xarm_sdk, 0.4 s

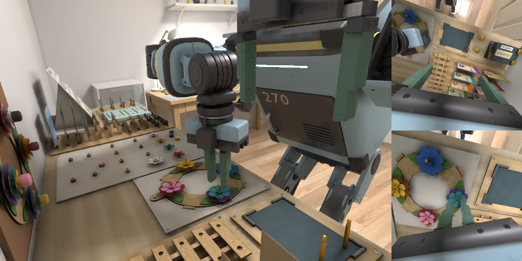R 457 89 50, 0 0 -100, -35 94 0, 20. L 489 263 240, 0 0 -100, 0 100 0, 110. Base. Camera 712 424 298, -50 -80 -33, -83 55 -7
right.set_servo_cartesian([457.0, 88.9, 49.7, 179.8, 0.1, -159.4])
right.set_gripper_position(152)
left.set_servo_cartesian([489.5, 262.9, 240.0, -180.0, 0.0, -180.0])
left.set_gripper_position(850)
base.move(0.0, 0.0, 0.0)

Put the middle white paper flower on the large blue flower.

right.set_servo_cartesian([467.2, 26.1, 56.1, 179.9, 0.1, -166.6])
left.set_servo_cartesian([489.4, 262.8, 240.0, -180.0, 0.0, -180.0])
base.move(-0.1, -0.2, 0.0)
